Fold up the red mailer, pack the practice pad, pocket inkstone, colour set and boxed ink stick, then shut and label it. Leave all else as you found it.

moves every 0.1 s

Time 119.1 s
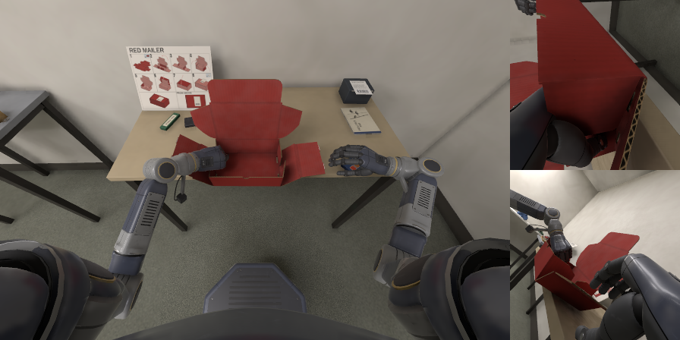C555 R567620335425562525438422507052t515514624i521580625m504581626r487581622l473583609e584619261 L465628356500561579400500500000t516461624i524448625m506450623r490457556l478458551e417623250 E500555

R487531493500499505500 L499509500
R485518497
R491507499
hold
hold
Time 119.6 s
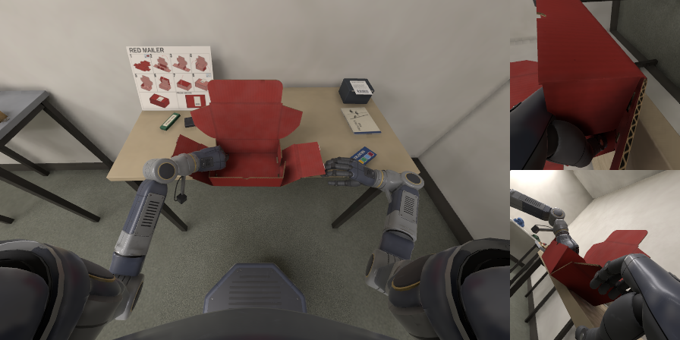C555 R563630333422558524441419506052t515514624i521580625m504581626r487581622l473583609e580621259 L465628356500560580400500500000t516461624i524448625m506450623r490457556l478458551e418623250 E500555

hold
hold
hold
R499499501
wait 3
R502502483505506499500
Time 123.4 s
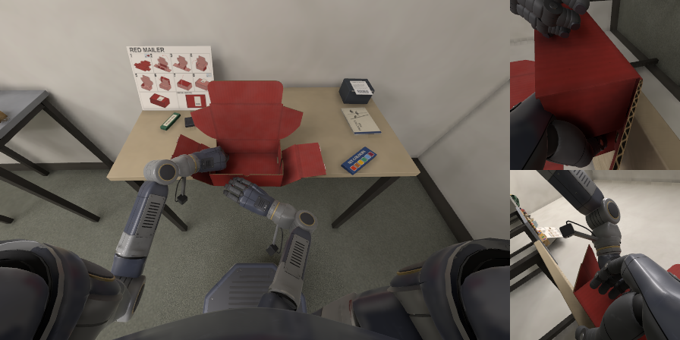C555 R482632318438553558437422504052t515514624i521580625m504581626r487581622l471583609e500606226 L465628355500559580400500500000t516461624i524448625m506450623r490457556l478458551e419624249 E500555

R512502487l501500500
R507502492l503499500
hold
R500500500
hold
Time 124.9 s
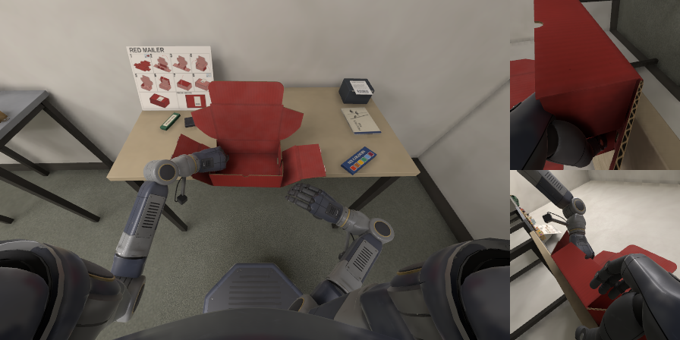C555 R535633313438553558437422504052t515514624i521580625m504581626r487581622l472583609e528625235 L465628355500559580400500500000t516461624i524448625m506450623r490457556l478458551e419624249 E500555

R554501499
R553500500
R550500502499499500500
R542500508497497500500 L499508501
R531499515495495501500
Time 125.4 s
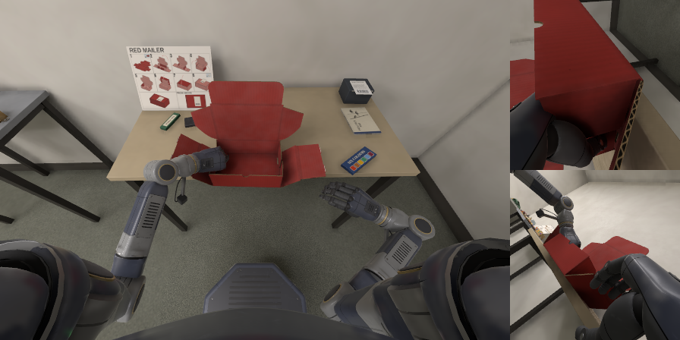C555 R561633315436554554438422504052t515514624i521580625m504581626r487581622l472583609e552629242 L465628355500559581400500500000t516461624i524448625m506450623r490457556l478458551e419624249 E500555

R518499523493492502500e549495511
R507499530491489502500
R500499535490487503500
R494497538490487503500
R492493533491489502500
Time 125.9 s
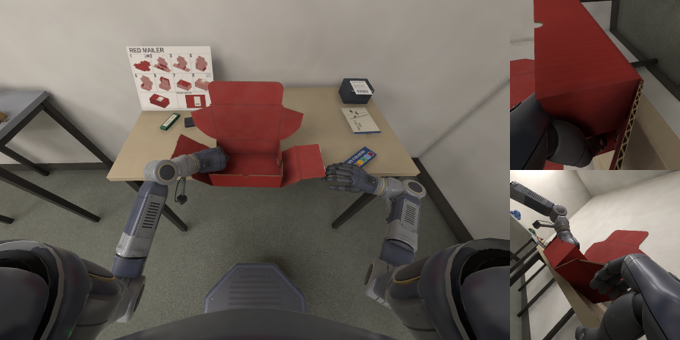C555 R563632332423558529441419504052t515514624i521580625m504581626r487581622l472583609e578623254 L465628355500559580400500500000t516461624i524448625m506450623r490457556l478458551e419624249 E500555

R492488525493492501500
R490481514497496499500
R486475507499499497500
R483473504499500496500
R482473504499500496500e501500500
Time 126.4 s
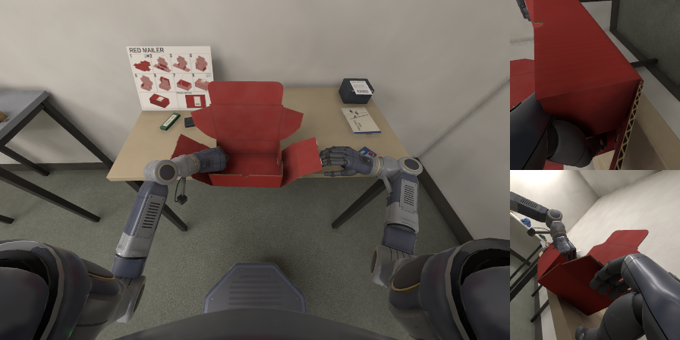C555 R556620338424562520438422505052t515514624i521580625m504581626r487581622l472583609e582619262 L465628355500559580400500500000t516461624i524448625m506450623r490457556l478458551e419624249 E500555

R479475504500499496500e502499502
R477478505499499496500e501498505
R475480506499498496500
R475481506499498496500 L499509501
R474482506498498495500m500499499
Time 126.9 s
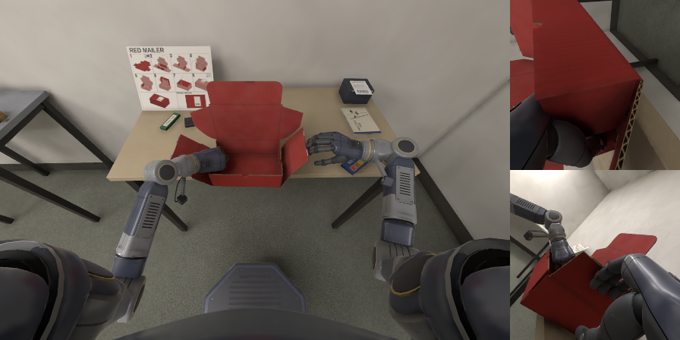C555 R544609341429568517431428505052t515514624i521580625m504581626r487581622l472583609e583618265 L465628355500559580400500500000t516461624i524448625m506450623r490457556l478458551e419624249 E500555

R472484506498498495500
R471487506498498494500
R470490506497498494500m500501500
R469494505497498493500
R468499504496497492500
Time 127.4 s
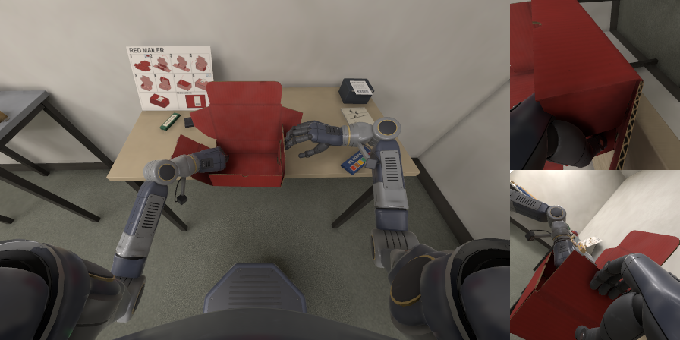C555 R529604344437577510423437505051t515514624i521579625m504580625r487581622l472583609e583615272 L465628355500560580400500500000t516461624i524448625m506450623r490457556l478458551e419624249 E500555

R469505503496497490500
R471511503496497489500
R475517502496498487500i500503500
R481522501496498485500
R488523501498499484500
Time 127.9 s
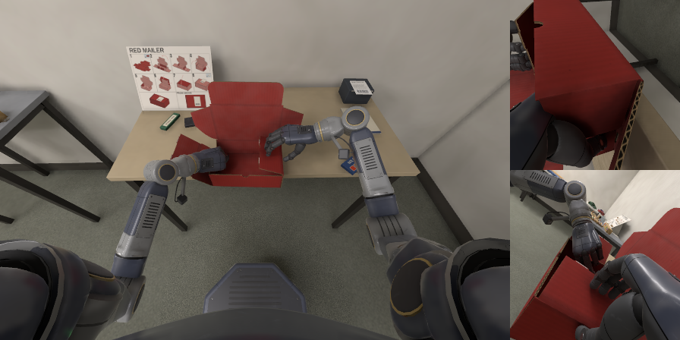C555 R517613344458591500410458505052t515514624i521581625m504580625r487581622l472583609e582611281 L465628355500560580400500500000t516461624i524448625m506450623r490457556l478458551e419624249 E500555

R494520500499500484500 L499509502
R497512500500500489500i500499500m500500501
Ri500499500
hold
hold
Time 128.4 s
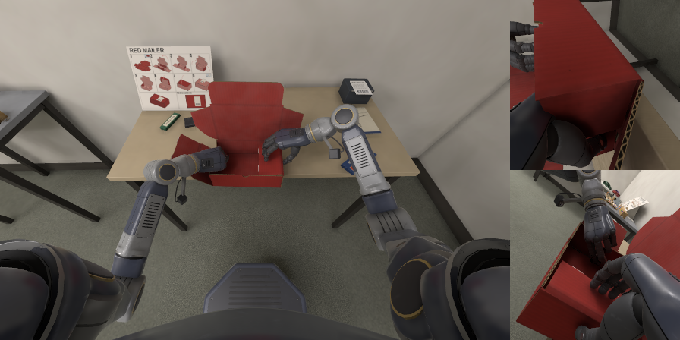C555 R517617345469595500405469505052t515514624i521580625m504580625r487581622l472583609e583609283 L465628355500560580400500500000t516461624i524448625m506450623r490457556l478458551e419624249 E500555

R499506498498498493500t500505500i500495500r500495500l500496500
R499512497496496486500
R499515498496497482500t500505500i500495500r500495500l500496500 L499508501
R500514499497499482500t500504500i500501500r500495500l500496500
R501513500499499483500t500504500r500495500l500496500
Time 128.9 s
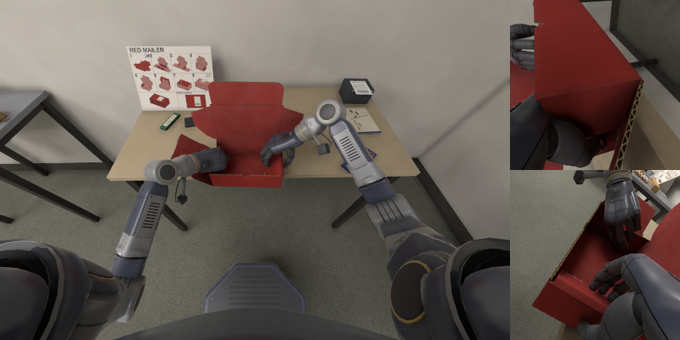C555 R518623344496600494400496503044t515519624i521577625m504580626r487574622l472577609e583604289 L465628355500560580400500500000t516461624i524448625m506450623r490457556l478458551e419624249 E500555

R502512500500499484500r501500500l500496500
R502510500500500487500t500504500r500501500l500495500
R502508500500501491500t500504500l500495500
R502506499500500495500l500495500
R502504499500500497500t500504500l500495500
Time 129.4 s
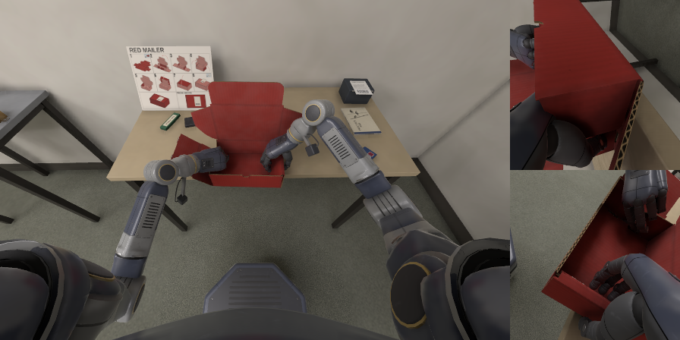C555 R520628343513599494401514502040t515524624i521579625m504580626r487576622l472570609e582601293 L465628355500560580400500500000t516461624i524448625m506450623r490457556l478458551e419624249 E500555

R502503500l500495500e503497501
R502502500t500503500l500494500
R502501500t500503500l501500500
R502500500t500503500l500501500
R502500500t500503500 L499509502
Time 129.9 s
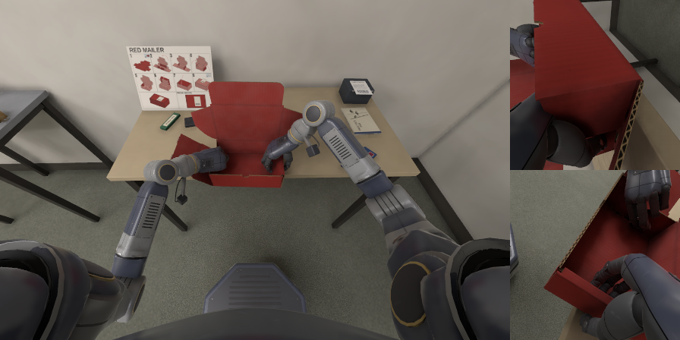C555 R521628343514599494401514502035t515529624i521579625m504580626r487576622l473569610e583600293 L465628355500560580400500500000t516461624i524448625m506450623r490457556l478458551e419624249 E500555

Rt500503500
R501500500t500503500
R501501500
R502501500t499503500
Rt499503500
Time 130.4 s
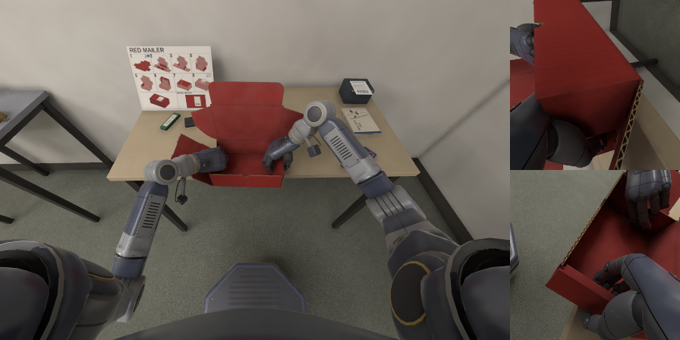C555 R522629343514599494401514502031t515533624i521579625m504580626r487576622l472569610e583600293 L465628355500560580400500500000t516461624i524448625m506450623r490457556l478458551e419624249 E500555

hold
R500500500t500503500
Rt500503500
Rt500503500
Rt500503500
Rt500503500
Rt500501500
Rt501513495i500492499m500495499r500498499l500506500
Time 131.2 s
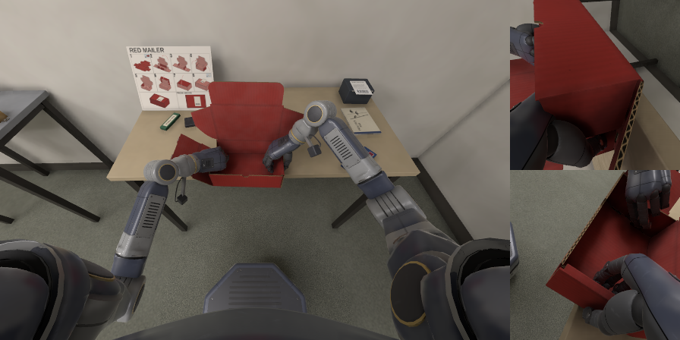C555 R522629343514599494401514502026t515538625i521579625m504580626r487576622l472570610e584600293 L465628355500560580400500500000t516461624i524448625m506450623r490457556l478458551e419624249 E500555

Rt503527486i499484497m500491498r500496499 L499508502
Rt505537478i499478495m500488497r501494499
Rt505533480i499482496l500500499
Rt505530482i500483496m500494499r500496500
Rt504525485i500484495m500495499r500496500l500498500
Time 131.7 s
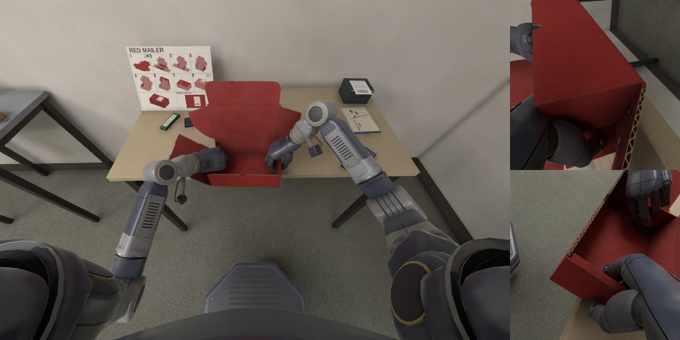C555 R522629343515599494401515503005t516550620i521569624m504570623r488570621l473574609e584600292 L465628356500559581400500500000t516461624i524448625m506450623r490457556l478458551e419624249 E500555

Rt504526485l500497500
Ri499484495m500495498r500496499
Rt504527484i499484495r500496499
Rm500495498l500498500
R495502500500500495500
R494505500500500491500r500496499
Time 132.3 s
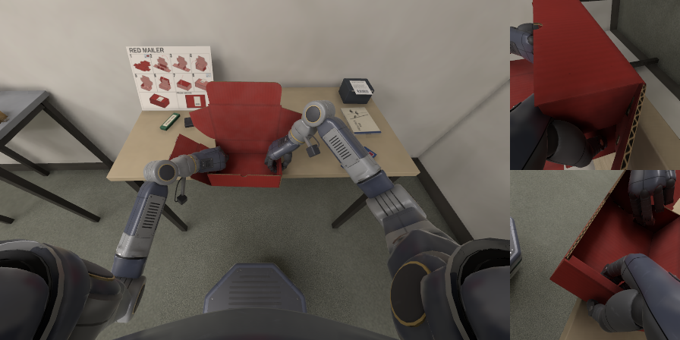C555 R522629343519598494402519503005t515549621i520568624m504569623r488568621l473570609e583600293 L465628356500559581400500500000t516461624i524448625m506450623r490457556l478458551e419624249 E500555

R494507500499500489500l500501500
R494510500499499488500t504528483
R494513500500499487500m500496499
R495515499500500488500t505531480l500499500
R497514500499500492500i500487497m500497500r500499500
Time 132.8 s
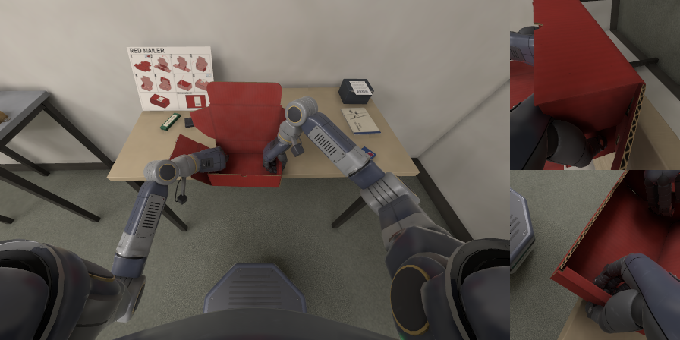C555 R522630344537593494407537502005t515546622i520565622m504567622r487566620l473570609e580596300 L465628356500559581400500500000t516461624i524448625m506450623r490457556l478458551e419624250 E500555

hold
R498512499499500497500
hold
hold
R497509499499500501500t503526486i500490498m500498500l500501500
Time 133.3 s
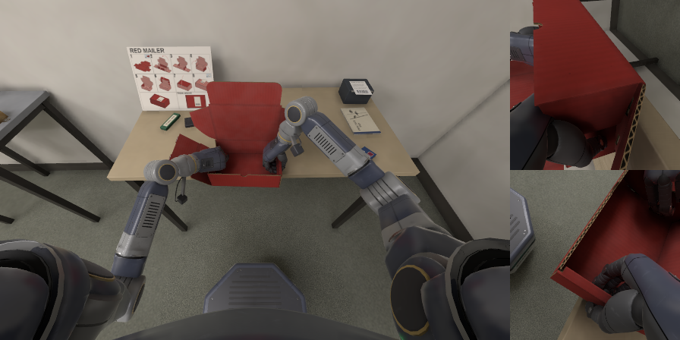C555 R522630344536593494407536502005t516546622i521565623m504567622r487567620l473570609e579595300 L465628356500559581400500500000t516461624i524448625m506450623r490457556l478458551e419624250 E500555

R496506499499500505500t501509496i500497499m500499500r500499500l500501500
R494503499499500507500t500499500i500501500m500501500r500501500
R494497499500500509500t500499500i500503500m500503500r500503500l500502500
R496475499500500513500t500501499m500502500r500501500l500499500
R500454499500501517500i500501500m500499500r500498500l500498500e510495497
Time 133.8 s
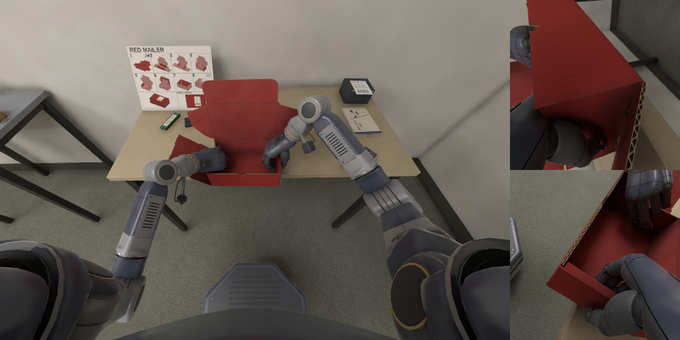C555 R520626343520598494402520503014t515539624i521567623m504569623r487568620l473571609e582598295 L465628355500559581400500500000t516461624i524448625m506451623r490457556l478458551e419624249 E500555

R508450502501502517500i500497500m500495500r500496500e513492498
R513459505501503514500t501505498i500495500m500494500
R510476504t501505499i500494500m500494500l500499500
R503492502500501502500t500490501i500497501m500499501r500501500
Rt499486502i500501502m500502502r500502501
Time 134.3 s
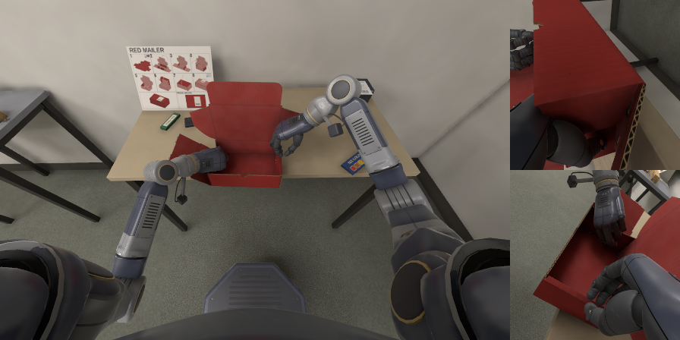C555 R524609345500600495400501506004t516543622i521562623m504562623r487565620l473569609e586596295 L465628355500559581400500500000t516461624i524448625m506450623r490457556l478458551e419624249 E500555

R499501500t499485502i500503502m500503502
Ri500503501m500503501
Rt500495501i500502501m500502501
R500501500
R500502499
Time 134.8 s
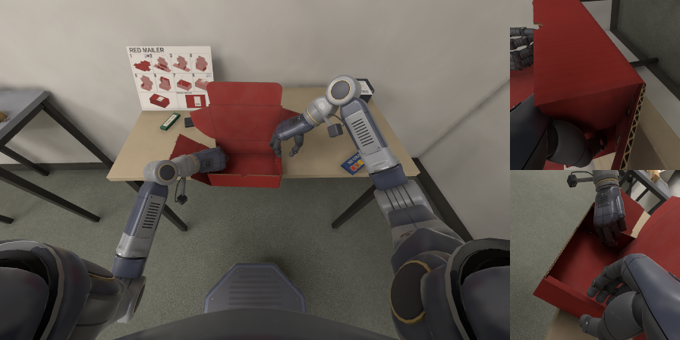C555 R524610345500600495400501506023t515528625i521566625m504566625r487566621l473569609e586596295 L465628355500559581400500500000t516461624i524448625m506450623r490457556l478458551e419624249 E500555

hold
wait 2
R500501500
R501503499
R501506499
R500509499
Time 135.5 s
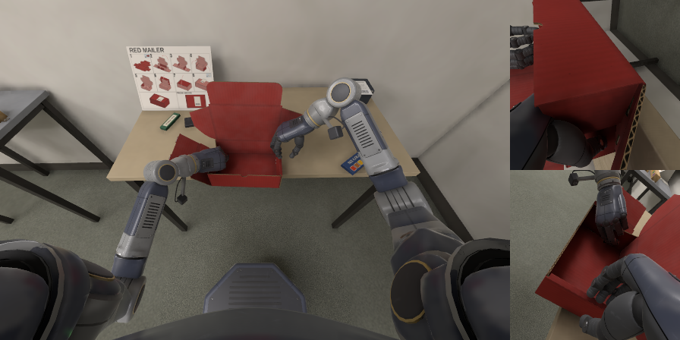C555 R524611344500600495400501506024t515527625i521566626m504566625r487566621l473569609e586597293 L465628355500559581400500500000t516461624i524448625m506450623r490457556l478458551e419624249 E500555

R500511500
R501513500i500501500
R501517500
R502520500m500503502
R503520500i500504501m500504503
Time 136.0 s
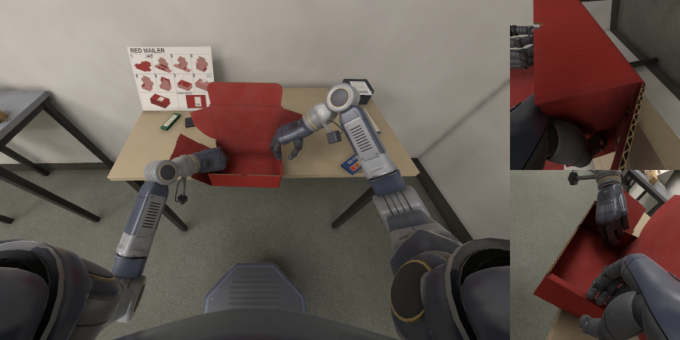C555 R524613345498600496400498506021t515527625i521563624m504563622r487566621l473569609e586599293 L465629356500559581400500500000t516461624i524448625m506450623r490457556l478458551e420624250 E500555

Ri500505502m500506505
Ri500506502m500507505
Rm500507506
Ri501507503m500508506
Ri501508503m500509507
Rm500510507 Lt503470485i496514493m499512493
R502517500i500509503m500511507 Lt501489496i498505498m500504498
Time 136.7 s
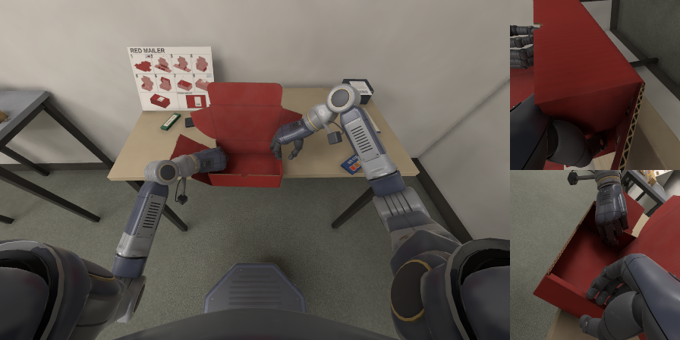C555 R524613346497600497400497506021t515527625i521563625m504563623r487566621l473569609e586600293 L465628356500559581400500500000t516461624i525448625m506450623r490457556l478458551e420624250 E500555

R502515500m499512507 Lt500501500i499499500m500499500
R502513500i500510502m499512507 Lt500501500i499497500m499498500
R501511500m499512507 L500505502t500502500i500496500m500497500
L500486497502500499500t500503500i500496500m500496500
R501511500i500497499m500513507 L500465493501500499500t500511500i500487500m500486501r500502503l501502502
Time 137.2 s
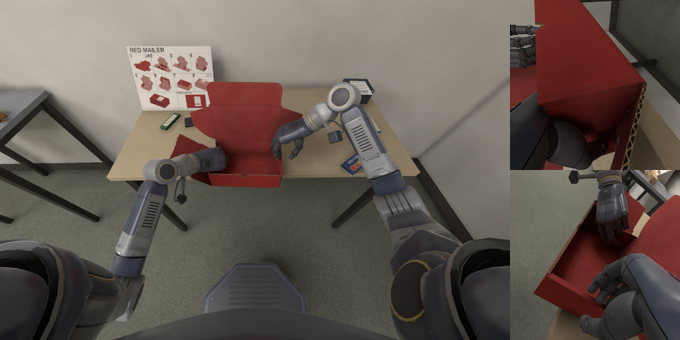C555 R524613345498600496400498506026t515527625i521573627m504563624r487566621l473569609e586599292 L465626355500560580400500500004t516465624i525444625m506447624r490457556l478458551e419624250 E500555

Ri500494498 L498456491498501498500t499516499i500486500m500484501r500501503l500501503
Ri500494499m499515507 L494462491494501496500t499510500i499489500m500487501r500502507l500501504
Rm499515507 L490472493490501493500t499504500r500501504l500501503
Rm499516507 L487479494486502491500t500499501r500500502l501502504
L486483495485502490500r500500502
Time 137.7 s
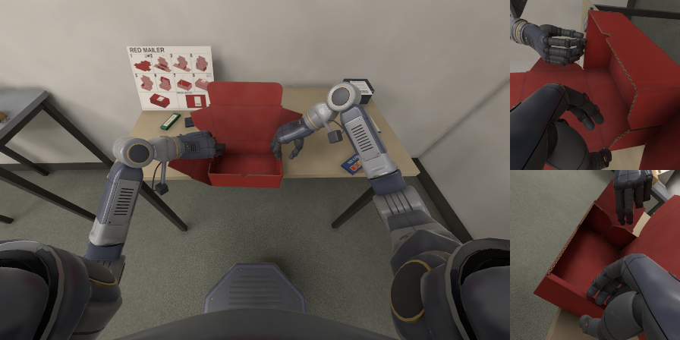C555 R524612345498600497400499506023t515527625i521567626m504564625r487566621l473569609e586599292 L461609350508571570400509501031t515477624i524431625m506431625r490459562l478460556e407616260 E500555

Rm499517507 L486484495484502490500t500499500l501501503
L486484495484502490500r500500502e482482513
Rm499518507 L487485496485502491500r500500502
Rm499519506 L491491498491501494500
L498497499
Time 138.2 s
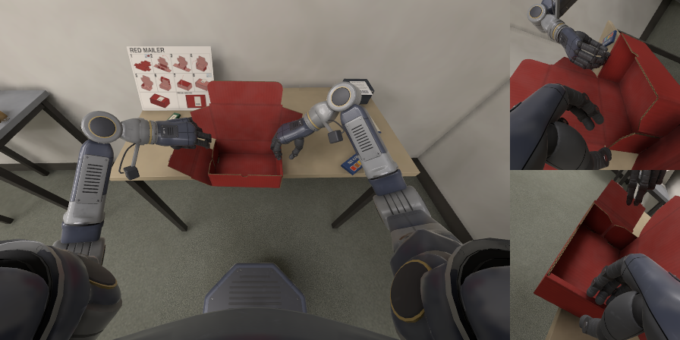C555 R524612345499600497400499506023t515527625i521567626m504564625r487566621l473569609e587599292 L455601347523584550403526500031t515476624i524431625m506431625r490459565l479462559e399608266 E500555

Rm499520506 Lr500501501
hold
Rm499520506
hold
L500501501
Rm498520506
hold
L500501500
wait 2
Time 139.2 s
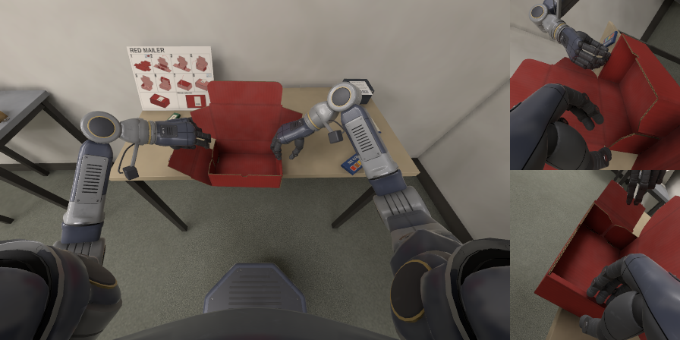C555 R524612345498600496400499506024t515527625i521567626m504565625r487566621l473569609e587599292 L455602347523584550403526500031t515476624i524431625m506431625r490460566l479462559e399608266 E500555

Rm499521506 Lt500501500i500498501
Lt500508502i500489503m500494502r500501505l500500502
Lt500521502i499476503m500482503r499498527l502503512
Lt500530499i498473499m499476502r497473550l499490539
Lt500527497i497476496m498475500r496440549l493458547
Lm498479497r498440528l491437530
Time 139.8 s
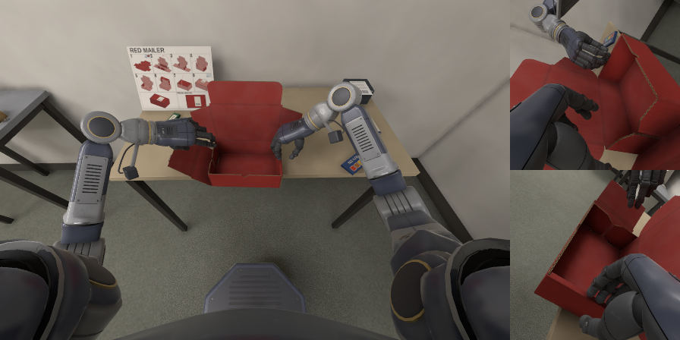C555 R524612345498600497400499506024t515527625i521567626m504566625r487566621l473569609e587599292 L455602347523584550403526500084t515504625i522403627m505407628r487437616l478453598e399608266 E500555

Lt500508498m499487498r500464506
Lr501484498l499474495
Lr500492499l501490496
Rm498521506 L495499501496501500500t500488501i500509501m500509500r500506499l501515504
L487497502488503501500t500484501i500512501m500512499r500511500l500508504
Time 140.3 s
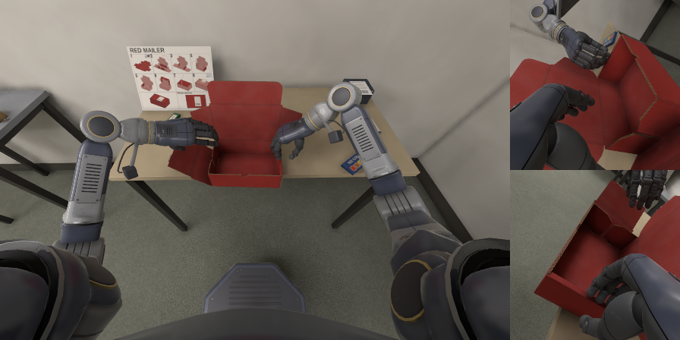C555 R524612345498600497400499506024t515527625i521567626m504566625r487566621l473569609e587599292 L455602347523584549403526500096t515512623i521395624m504394626r487395622l472399604e398607267 E500555

Rm499522506 L480496503484504500500t500485501i500513501m500511500r500511500l500507503
L476497503484505498500t500488500i500511500m500512500r500511500l500507501
L472500501487504496500t500494500i500511500m500512500r500511500l501506501
L466504501490503492500t500494500i500510500m500512500r500511500l500503500
L460510501493502488500t500495500i500504500m500505500r500505500l500497498e495498495
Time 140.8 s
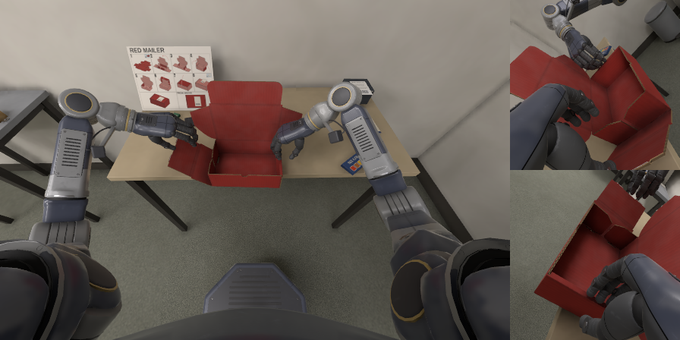C555 R524612345498600497400499506024t515527625i521567626m504566625r487566621l473569609e586599292 L440601346531592523405532500060t515491624i521417626m504416625r487416622l473418611e393599273 E500555

L454515500496501485500i500503500m500504500r500503500l499496498e496501492
Rm498522506 L453518499499500483500m500501500l499499498e499503494
L454520499499500482500t501490499i500507499m500504499e500500499
L463524500499500483500t500497500i500502500m500501500
L477529501499500485500t500501500i500499500
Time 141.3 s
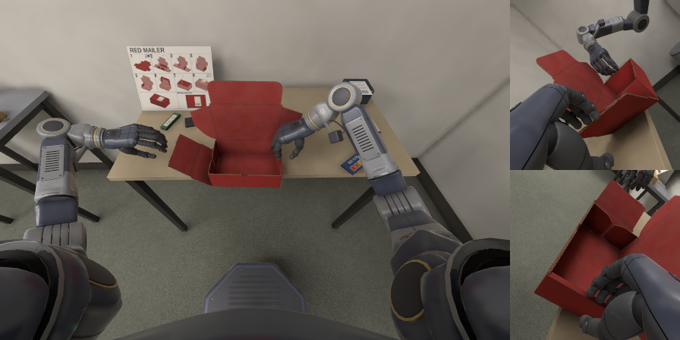C555 R525612345499600497400499506024t515527625i521567626m504566625r487566621l473569609e587599292 L417610346559578519420561500045t515482624i521423625m504421625r487419622l473417609e393599272 E500555

L492527501499500488500
L503519501500500493500
L510512500500500497500
L514507500
L515505500
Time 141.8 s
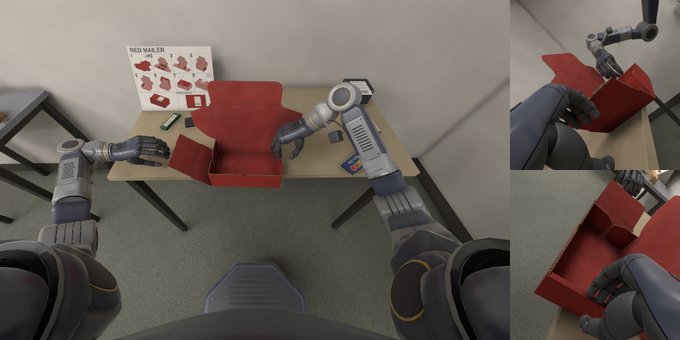C555 R524612345499600496400499506024t515527625i521567626m504566625r487566621l473569609e587599292 L419619346569570519429571500051t515486624i521420625m504420625r487419622l472417609e396602273 E500555

L514505500
Rm499522506 L511504500
L506502501
hold
hold
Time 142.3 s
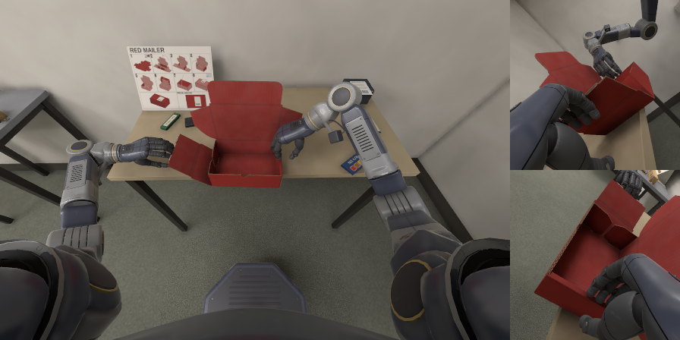C555 R524612345499600496400499506024t515527625i521567626m504566625r487566621l473569609e587599292 L423621346569570519429570499051t515486624i521420625m504420625r487419622l472417609e398605272 E500555

hold
L511493499500500501500e500503494
L521485498499500502500
L525481498
L525480499499501501500
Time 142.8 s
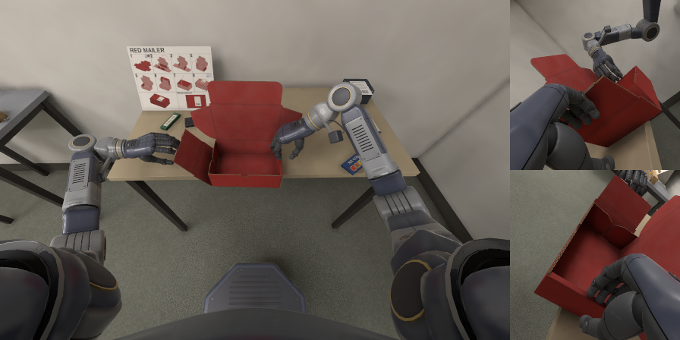C555 R524612345499600496400499507024t515527625i521567626m504566625r487566621l473569609e587599292 L432615345568572518427569499051t515487624i521420625m504420625r487419622l472417609e399607269 E500555

L524480500
L525481500498501501500
Rm498522506 L526484500498502501500
L528487500498502502500m500499500e501499504
L530490500497502502500e501499504
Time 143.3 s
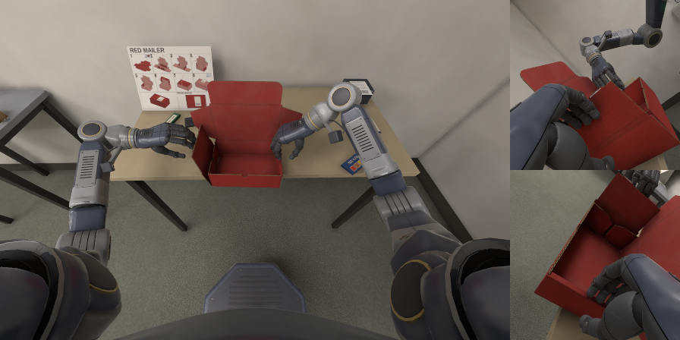C555 R524613345499600496400499506024t515527625i521567626m504566625r487566621l473569609e587599292 L446606345565574513425566499051t515487624i521420625m504420625r487419622l472417609e401608270 E500555

L530493500497503503500
L531497501497503504500
L530502501496503506500
L528508501495503508500
L526513501496503510500
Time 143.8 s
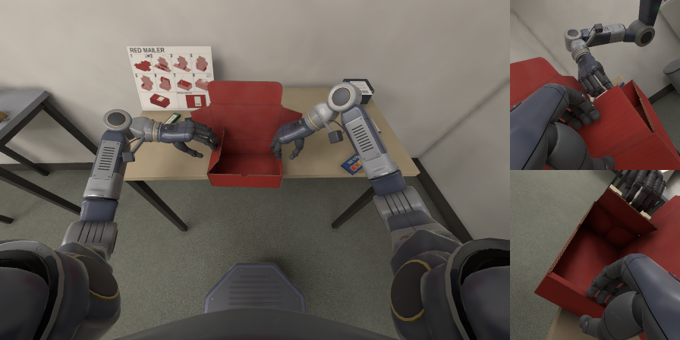C555 R524613345499600496400499506024t515527625i521567626m504566625r487566621l473569609e587599292 L461607345557582503418557499051t515487624i521422625m504420625r487419622l472417609e403607275 E500555

L521518501497503513500i501497500e499492511
L515520500497502516500
Rm499521506 L509521500498501517500
L505519500500500517500
L502512500501500511500i500501500
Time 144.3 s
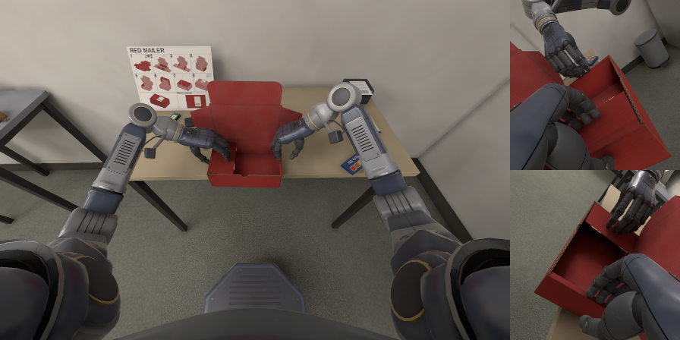C555 R524613345498600496400499506024t515527625i521567626m504566625r487566621l473569609e586599292 L466617344531595499405531499053t515487624i522419625m504419625r487419622l472417609e402602280 E500555

hold
Lm500501500
hold
L500502501499500501500t500496500i500504500m500504500r500505500l500505500
L500507503497502507500t500495500i500505500m500505500
